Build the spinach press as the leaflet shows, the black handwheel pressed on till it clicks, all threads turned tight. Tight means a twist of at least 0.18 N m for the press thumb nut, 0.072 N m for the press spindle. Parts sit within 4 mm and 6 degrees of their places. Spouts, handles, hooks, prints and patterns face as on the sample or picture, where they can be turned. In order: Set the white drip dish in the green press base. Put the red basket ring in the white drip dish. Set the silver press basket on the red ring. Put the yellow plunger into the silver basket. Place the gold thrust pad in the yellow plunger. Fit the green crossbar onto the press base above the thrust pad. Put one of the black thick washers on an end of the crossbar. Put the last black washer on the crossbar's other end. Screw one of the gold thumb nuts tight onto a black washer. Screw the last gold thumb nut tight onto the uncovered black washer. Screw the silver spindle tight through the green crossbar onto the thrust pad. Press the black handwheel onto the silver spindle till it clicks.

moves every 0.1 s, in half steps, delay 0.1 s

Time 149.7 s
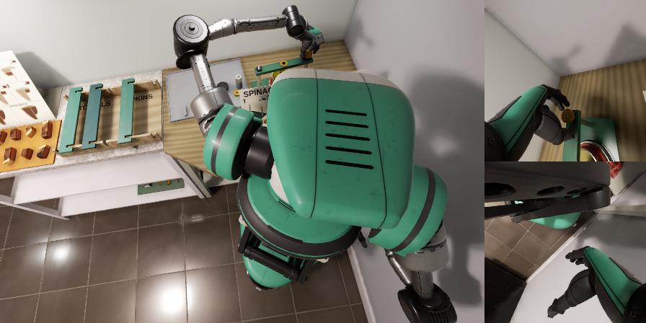C566 R590751278524544413498589545096t515488623i521606624m504606625r487607622l472604602e602691231 L551689446500600501437501422042t515481624i524425626m506425626r490459565l478461559e459620396

L502500500500398498500
L502498502500390500500
L500500502500388500500e601490511
L502498500500388500500
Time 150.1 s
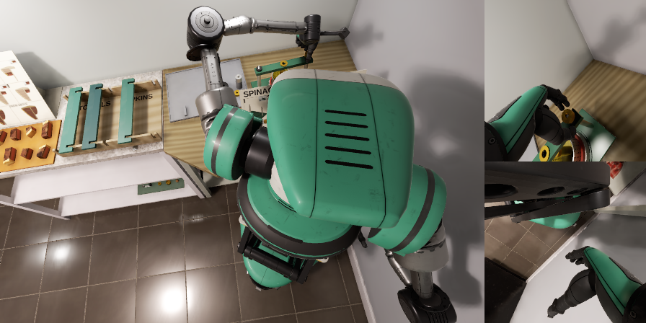C566 R590751278524544413498589545096t515488623i521606624m504606625r487607622l472604602e602691231 L551689446501600501506501400042t515481624i524425626m506425626r490459566l479461559e475618399

L500500498498388500500t500499500i500501500m500501500e608510504
L500500498498386500500t500497500m500502500
L502500498496388501500t500493499i499504499m500504499r500500499l500500499e605530494
L501502496496396501500t500498500i500502500m500502500r500501500l500501500
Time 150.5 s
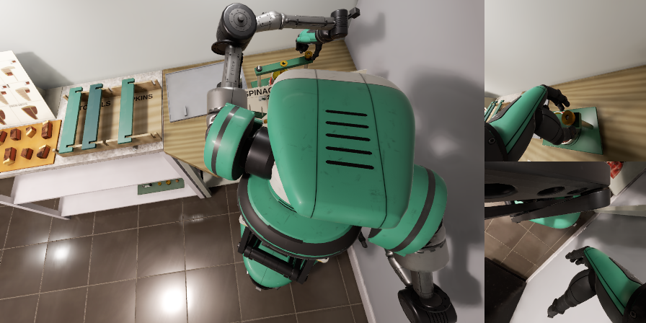C566 R590751278524544413498589545096t515488623i521606624m504606625r487607622l472604602e602691231 L551689447501600502576501435039t515480624i524426625m506426626r490459566l479461559e496621399

L501500496498410500500t500495499i500504500m500503499r500500499l500500499
L499502496498430500500t500499500i500501500m500502500r500500501l500500501
L500500498498450500500t500497500i500505500m500505500
L500500500500472500500i500505500
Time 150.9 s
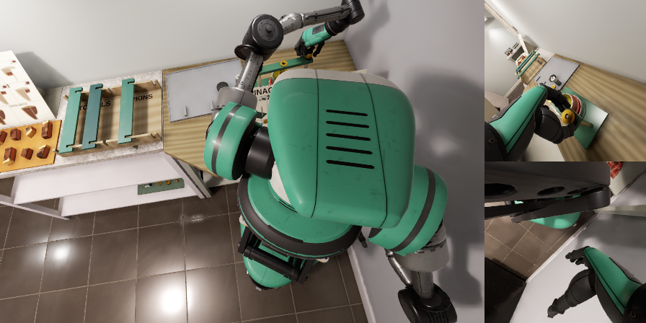C566 R590751278524544413498589545096t515488623i521606624m504606625r487607622l472604602e602691231 L551689447500600501599500490031t515476624i524429625m506430625r490460565l479461559e508629397

L500500500500490500500t500497500m500504500
Lt500498500i500500499m500501500
Lt501494499i500501499m500502499r500500498l500500498
Lt501490498i499503499m500503498r500500497l501500497
L500500500500510500500r500500497
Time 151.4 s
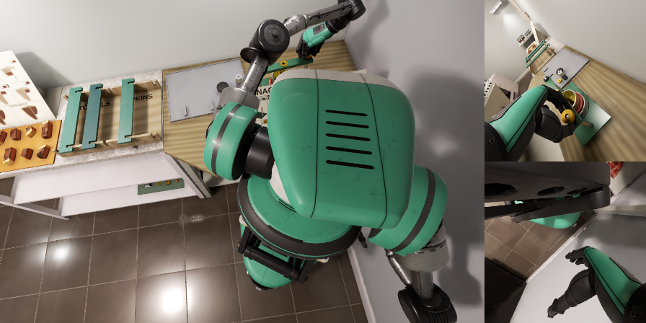C566 R590751278524544413498589545096t515488623i521606624m504606625r487607622l472604602e602691231 L551689447500600501600500498025t515474624i524433624m506434625r490459565l478461559e510630396

L498500500500524500500t501490498i499504500m500504499r500500497l501499497
L498500500500546500500r500500497e463472508
L498500500500566500500t500490498i500505499l501500498
L498500502502586500500m500505499r500500497l500500498e430456508
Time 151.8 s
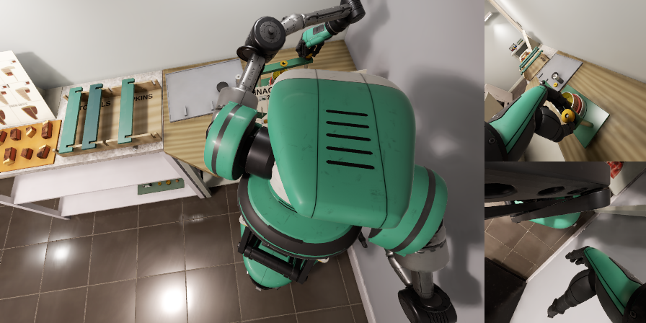C566 R590751278524544413498589545096t515488623i521606624m504606625r487607622l472604602e602691231 L551689446500600501597500474023t515472624i523434625m506435625r490459561l479460555e503625398

L498500502502600500500i500505499l500500498
L498500500500608500500m500504499r500499497l500500498
L498500502500610502500t501490498i500504499m500503499r500499497l500499498e403474501
L500500502500610502500t500492498i500503499m500502499
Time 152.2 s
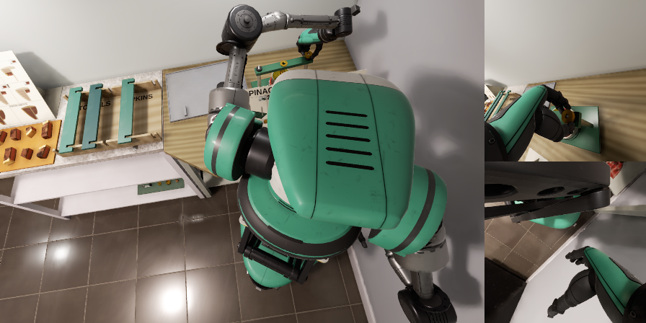C566 R590751278524544413498589545096t515488623i521606624m504606625r487607622l472604602e602691231 L551689446500600501555501416023t515473624i524435625m506436625r490459558l479460553e484618399

L500500500500610500500t500493499i500502500m500501500r500499499
L500502500500610500500t500495499i500501500e401512493
L500502502500610500500m500501500r500499501l500500501
L500502502500602500500t500497499r500500502l500500502e427520488
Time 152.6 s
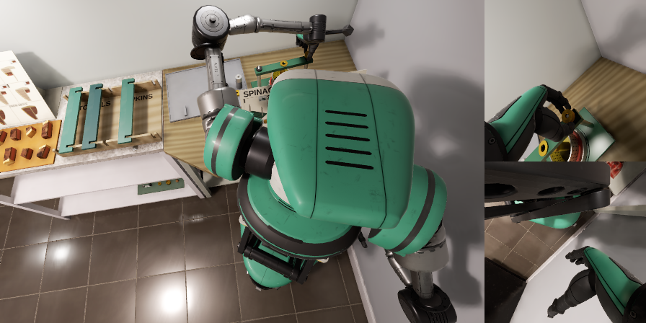C566 R590751278524544413498589545096t515488623i521606624m504606625r487607622l472604602e602691231 L551689446499600501478501403024t515473624i524434625m506435625r490458557l479459552e464619398

L500502502500594500500r500500503l500501503
L500502502498584500500t500498500i499501500m500501500r500501503
L500502500498578500500t500497499i499502499l501501502
L500500500500576500500t500494499i499503499m500502499l501500500
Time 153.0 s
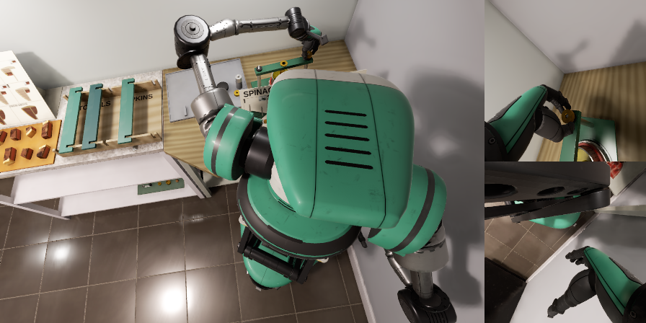C566 R590751278524544413498589545096t515488623i521606624m504606625r487607622l472604602e602691231 L551689446500600501423500436024t515473624i524433626m506435625r490459560l478460555e456625397

L498500500500576498500t500495499r499500499
L500500500500580498500t500494499i500504499m500503499l500499499
L500500500500586500500t500492498i500505499m500504499r500499498l500499498e535532516
L500500500500594500500r500499497
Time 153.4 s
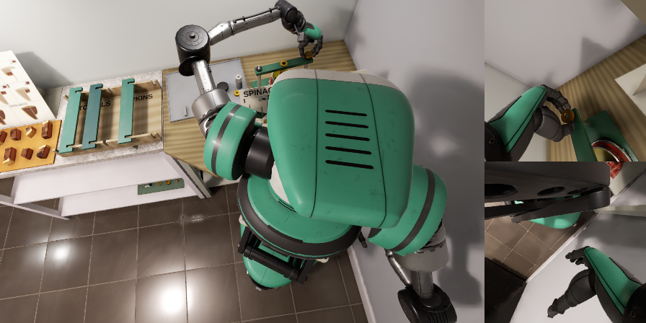C566 R590751278524544413498589545096t515488623i521606624m504606625r487607622l472604602e602691231 L551689446500600501401500487023t515472624i524434625m506435625r490459560l479460554e459634400

L500500500500602500500l500499498
L500500500500600498500t499494499r500499498l500499498
L500498500502588500500t499495499i499504499m500503499
L500498500502568500500t499495499
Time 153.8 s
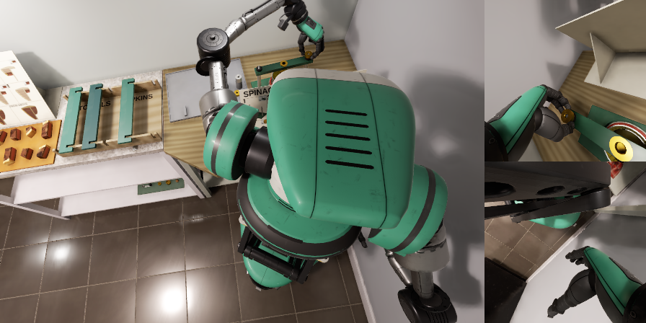C566 R590751278524544413498589545096t515488623i521606624m504606625r487607622l472604602e602691231 L551690447501600500415500553023t515472624i524434625m506435625r490458557l478458552e477639403

L500498500500546502500t499496499i499502499m501502499r500500501l501501501
L500498500500526502500t500498500i500501500m500501500l500500501
Lt500499500i501500500m500499500r500501500l500499500
L500498500502494500500t500501500i500499500r500500499l500499499e488490502
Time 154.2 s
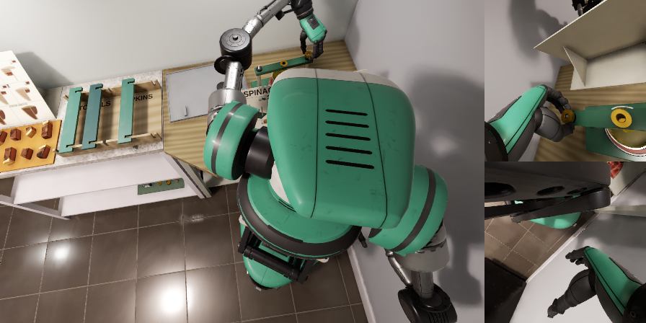C566 R590751278524544413498589545096t515488623i521606624m504606625r487607622l472604602e602691231 L551689447501600500435500576024t516473624i524434625m506435625r490458558l478459552e487640403

L498498500500478500500t500501500i500498500m500498500
L498500500500458502500t500502500i500497500m500497500
L500498500500436502500t500503500i500496500m500496500
L498500500502416500500t500506500i500494500m500492500r500500503l501502502e397486490
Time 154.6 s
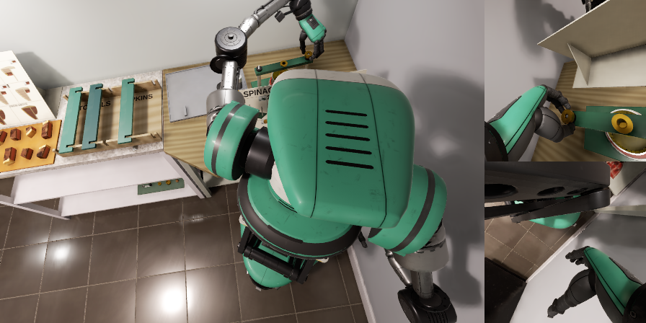C566 R590751278524544413498589545096t515488623i521606624m504606625r487607622l472604602e602691231 L551689447500600501420499560028t515475625i524431625m506432625r490458557l478458551e476638403

L498500498502402498500i500495500r500501504l500501503
L498500498500400498500i500496500l501502505e415468478
L500498498500406498500r500503504l500501503
L502498500500414498500r500502504
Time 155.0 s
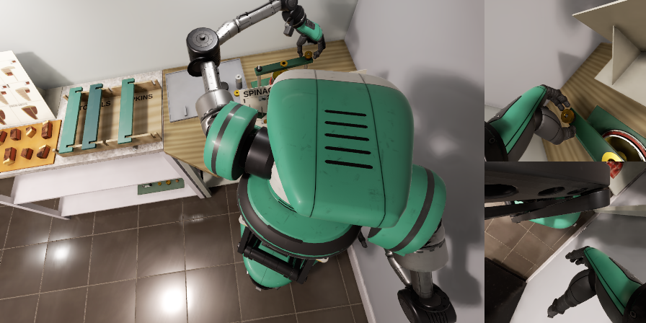C566 R590751278524544413498589545096t515488623i521606624m504606625r487607622l472604602e602691231 L551689447500600501400500496040t515480625i524426625m506425626r490459561l479460555e458632399

L502500500500420500500l500500502
L500498500500424500500r500500502e494452487
L500500500502424500500r500500502
L502498500502420498500l500500502
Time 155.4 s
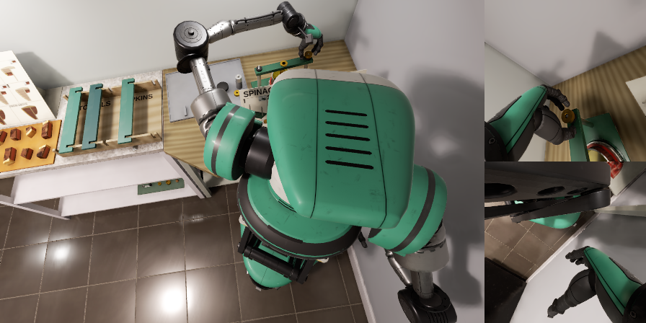C566 R590751278524544413498589545096t515488623i521606624m504606625r487607622l472604602e602691231 L551689446500600501418500443041t515481625i524425625m506425626r490461564l478460558e456623396

L502500500500416498500r500499501
L500498502500408500500e554468505
L500500502500398500500l501501501
L502498500500390500500e588474507
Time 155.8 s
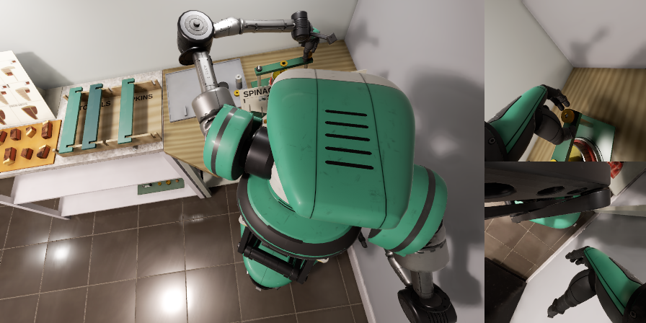C566 R590751278524544413498589545096t515488623i521606624m504606625r487607622l472604602e602691231 L551689446500600501466501406041t515481625i524425625m506425626r490460566l478460559e466617397

L502498500500388500500
L500498500500388500500e606496504
L500500500498388500500t500499500m500501500
L502500498498388500500t500498500
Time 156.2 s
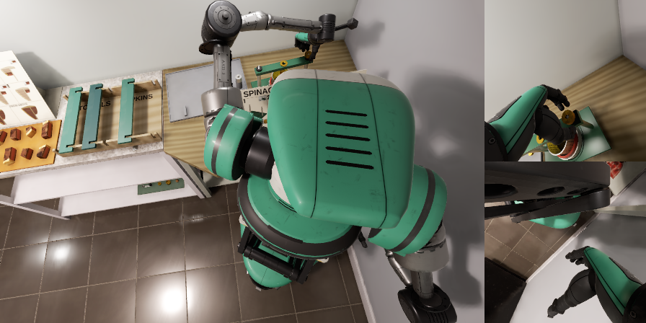C566 R590751278524544414498589545096t515488623i521606624m504606625r487607622l472604602e602691231 L551689447501600502544501410041t515481625i524425625m506425626r490460566l479461560e486616398

L501500496498388500500t500493499i499503500m500503499r500500499l500500499e603534496
L501502496498396500500t500498500i500502500m500503500r499500500l500499500
L502500498498408500500t500497500m500502500
L502502498498430498500t500494499i500503500m500504500r500500498l500500498
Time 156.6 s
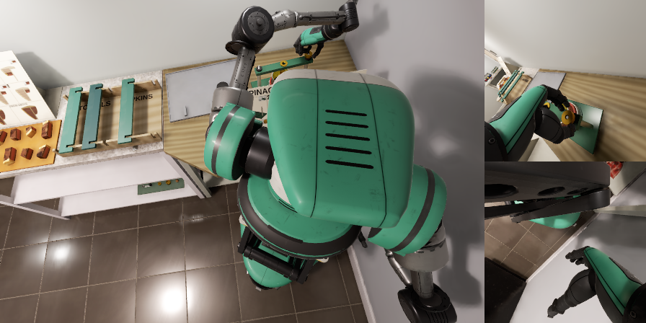C566 R590751278524544413498589545096t515488623i521606624m504606625r487607622l472604602e602691231 L551689447500600502594500467034t515477624i524427625m506428625r490460565l479461559e504624397

L500500498498452498500t500496500i500505500m501504500r500500501l500501500
L498500498498472500500t500497500m501505500r500500501
Lt500503500i500505500l500500501
L500500500500498500500t500498500i499500500m500501500
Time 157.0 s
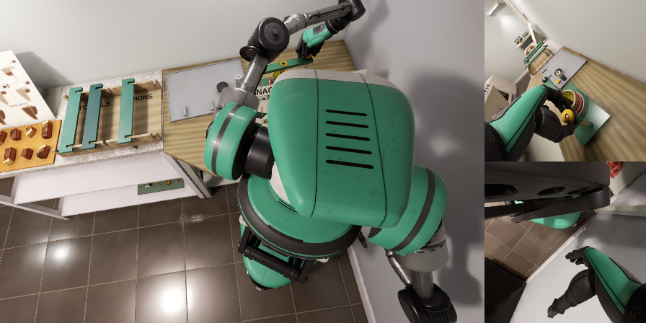C566 R590751278524544413498589545096t515488623i521606624m504606625r487607622l472604602e602691231 L551689447500600501600500498027t515474624i524432625m507432625r490460566l479461559e510629396

Lt501493498i499501499m499501499r500500498l500499498
Lt501487497i499504499m499504498r500500497l501500497
L498500500500510500500t502481495i500508498m499508497l501499497
L498500500500522500500t502479494i499509498m500509497r500500497l501499497
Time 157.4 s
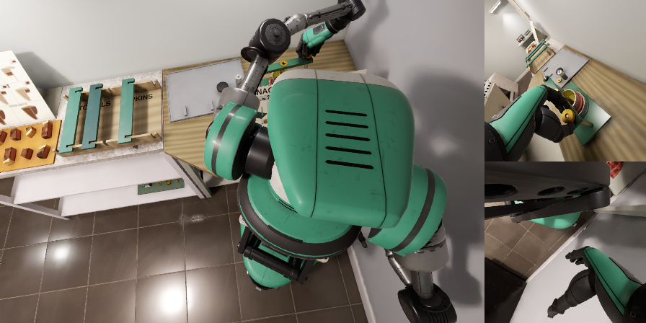C566 R590751278524544413498589545096t515488623i521606624m504606625r487607622l472604602e602691231 L552689446500600501600500498024t515472624i523433625m506434624r490460564l479461557e509628396

L498500500500542500500t502476492i499511497m500510496r500500497e470472503
L496500503502562500500t502479493i499510497m500508497l500500498
L496500503502580500500t501481494i499509498m500507498r500500497l500500498
L498500502500594500500t501484495i499507498m500506498l500500498e424460507
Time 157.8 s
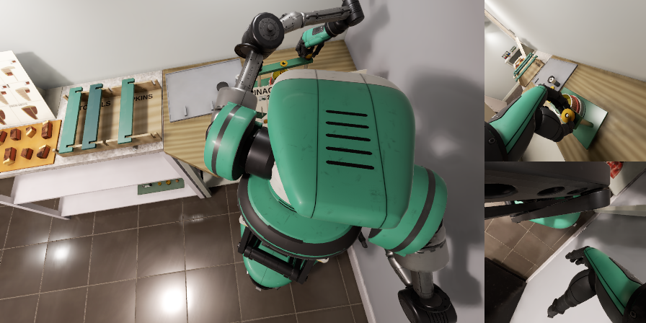C566 R590751277524544413498589545096t515488623i521606624m504606625r487607622l472604602e602691231 L551689446500600501593500463021t515471624i523434625m506435624r490460561l479460555e500622398

L498500502500602502500t501486496i499506499m500505499r500499497l500499498
L498502502502604502500t501488497i500504499m500504499l500499498e411470501
L498502502502604500500t501490497m500503499r500499498l500499498
L498504502500606500500t501491498i500503499m500502499r500499498e402492497
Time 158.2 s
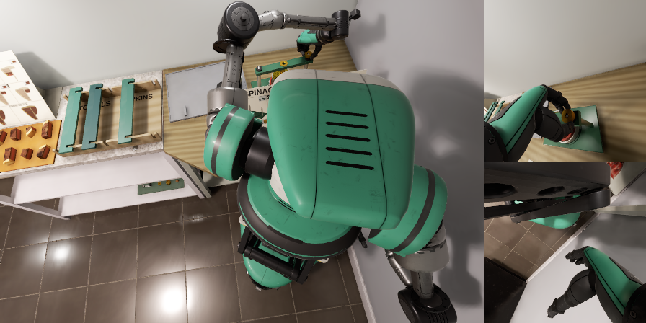C566 R590751277524544413498589545096t515488623i521606624m504606625r487607622l472604602e602691231 L551689446500600501545501411022t515472624i523434625m506435625r490459558l478459552e482615398

L501504504500606500500t502482495i499507498m500506498r500498499
L500504502500604502500t503472489i498513496m500511495
L500504502500600500500t503469488i498514496m500512495e421520491
L500504502500596500500t503468487i498516495m500514494
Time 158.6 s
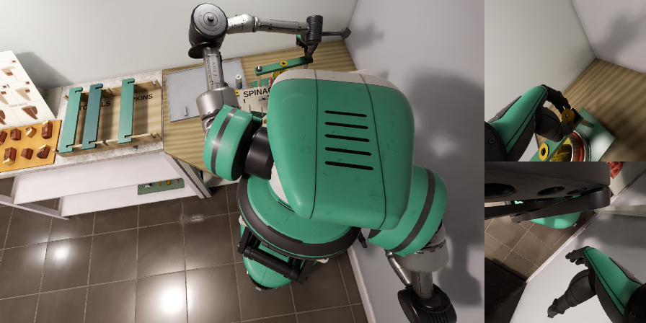C566 R590751277524544414498589545096t515488623i521606624m504606625r487607622l472604602e602691231 L551689446499600501472501404021t515471624i523434625m506435624r490457557l478459551e464618397

L502504502500588500500t503469488
L502504502498580500500t503470488r499500499
L502504500498574500500t503471488i498515495m499512495
L502504500500570498500t503472490i499514496m499511496
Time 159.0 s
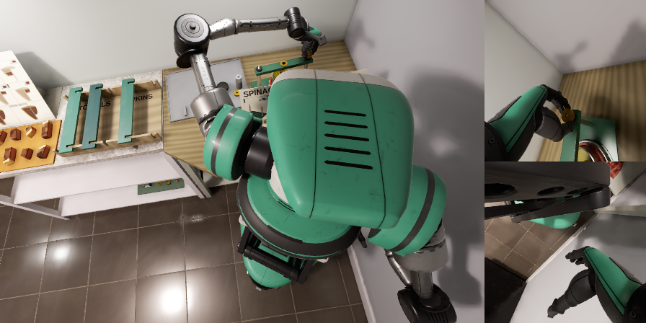C566 R590751278524544413498589545096t515488623i521606624m504606625r487607622l472604602e602691231 L551689446499600501426500433021t515471624i523434625m507436624r490457556l478459551e457622396

L502504498500568498500t502474490i499513496
L502504498498564500500t502475491m500510497e510534510
L504504497498554500500t501476491r500499500
L503504495498540498500t501477492i498513496m500509497
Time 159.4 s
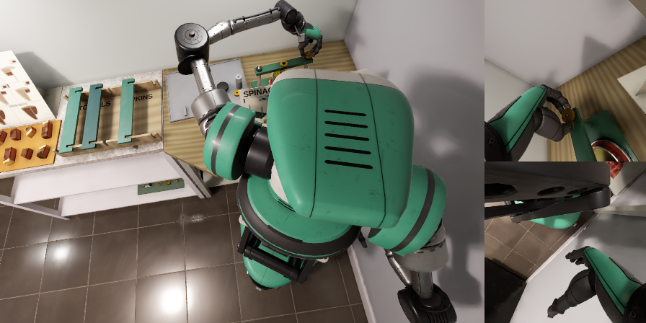C566 R590751278524544413498589545096t515488623i521606624m504606625r487607622l472604602e602691231 L551690447500600501402500479021t517471624i524434625m506436624r489457556l478459551e458631399

L501504496500524498500t499477492
L501504496500512500500t498478493i499512497m500507497
Lt498479493
Li499512497
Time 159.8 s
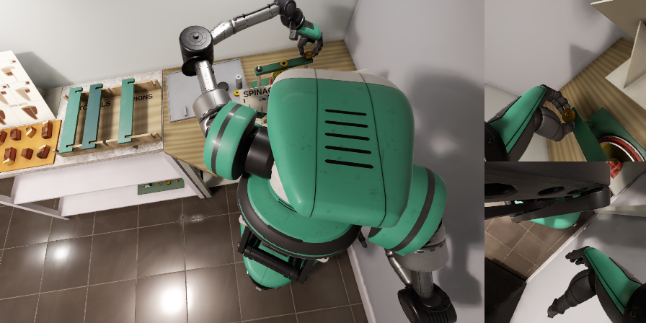C566 R590751278524544413498589545096t515488623i521606624m504606625r487607622l472604602e602691231 L551690447501600502400501493021t518471624i523433625m506437624r490457556l478459551e459633399

Lt497480494i499511497m500506498
L503504493498506500500t498473490i498515495m500510496
L503504491498516500500t499470488i498517495m499511496
L503504491498532500500m499511495
L501504492498546500500t499470488m500511495
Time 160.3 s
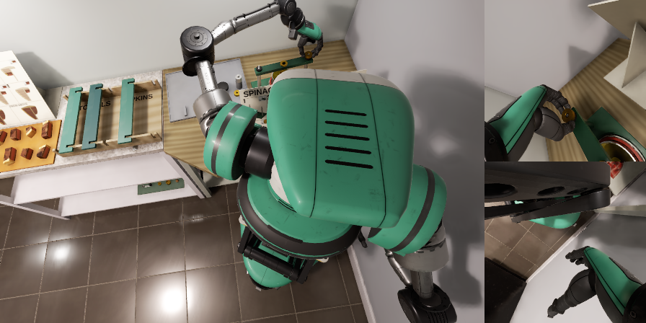C566 R590751278524544413498589545096t515488623i521606624m504606625r487607622l472604602e602691231 L551690447501600502400501500020t517470624i523433625m505437624r490457556l478459551e460634400

L501502494498548500500e536510510
L501502494498540502500t498472488
L501502492500526502500t497473489i498515495
L501502492
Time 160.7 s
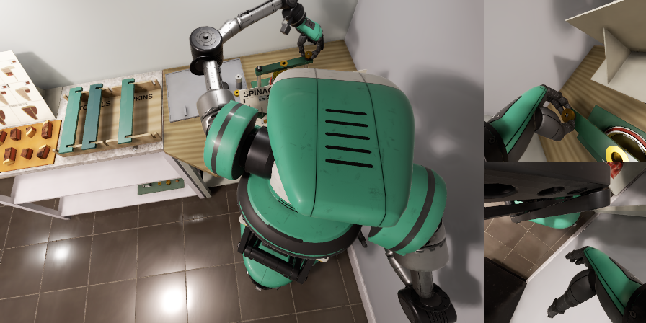C566 R590751278524544413498589545096t515488623i521606624m504606625r487607622l472604602e602691231 L551690447500600501404500528020t519470624i523434625m505437624r490457556l478459551e466636402

hold
Lt495474489m501510496
hold
L501502492498512500500
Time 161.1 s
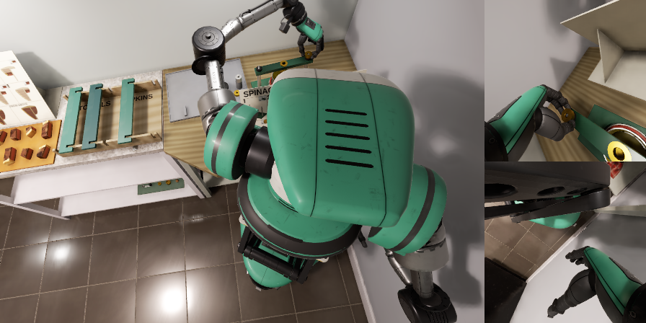C566 R590751278524544413498589545096t515488623i521606624m504606625r487607622l472604602e602691231 L551690447500600502405500530020t519470624i523434625m506437624r490457556l478459551e467636402

L499502492498526500500t494474490
L499502492498536500500
L499502494498538500500
L499502494498530500500
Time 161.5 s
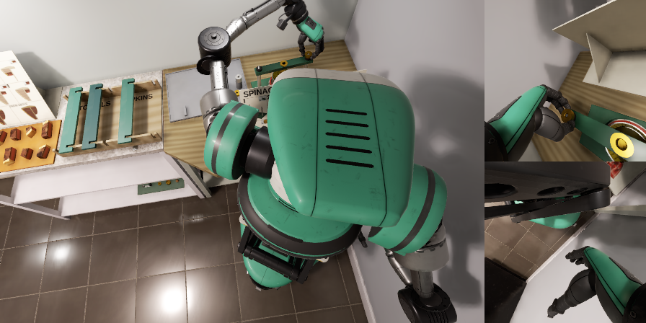C566 R590751278524544413498589545096t515488623i521606624m504606625r487607622l472604602e602691231 L551690447501600501413500549020t518470624i523434625m506436624r490457556l478459551e473638403

Lt494473489
hold
hold
L497502492500510500500t494474490i499514495
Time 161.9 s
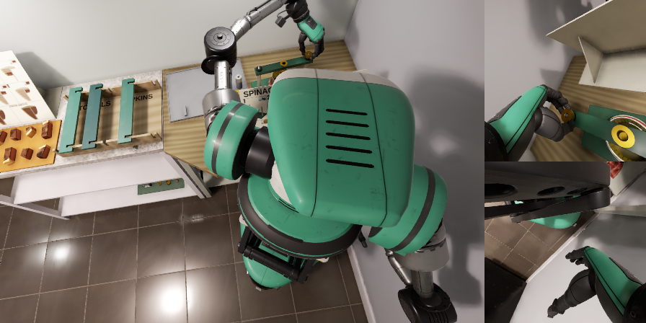C566 R590751278524544413498589545096t515488623i521606624m504606625r487607622l472604602e602691231 L551690447501600501415500553020t517470624i523434625m506436624r490457556l478459551e475638403

L497502492500518502500t493476491i499513496m501509497
L497502494498530502500t492477491i499512496
L497502494498536500500t492478492m501508497
L497502494498532500500i498511496
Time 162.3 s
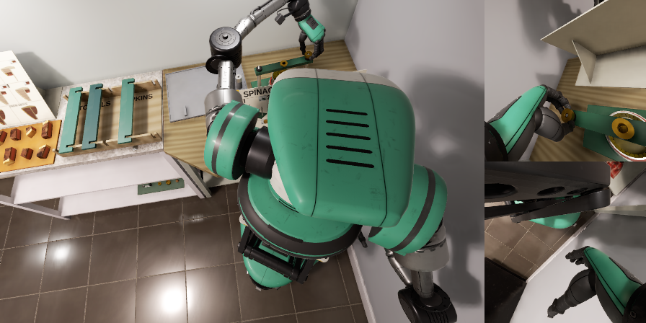C566 R590751278524544413498589545096t515488623i521606624m504606625r487607622l472604602e602691231 L551690447501600501426500567021t517471624i524434625m506436625r490457556l478459551e481639403

L497502492500524502500t492479492
Li498510497
Lt493477492i499510497m500510496
Lt495475491i499510497m500513495
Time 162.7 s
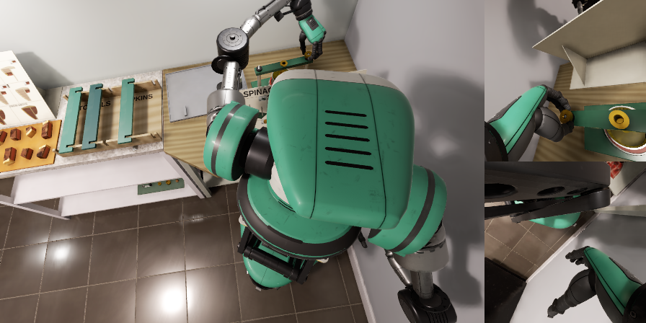C566 R590751278524544414498589545096t515488623i521606624m504606625r487607622l472604602e602691231 L550690446500600501432499574021t514471624i524436624m507434625r490457556l478459551e484639403

L502500500498502500500t496474490i499511497
Li498510497
Lt496475490
Lt497481494i499507498m499510497
L502500500t499493498i500502499m500504499
L502498500t500501500i501500500m500499500
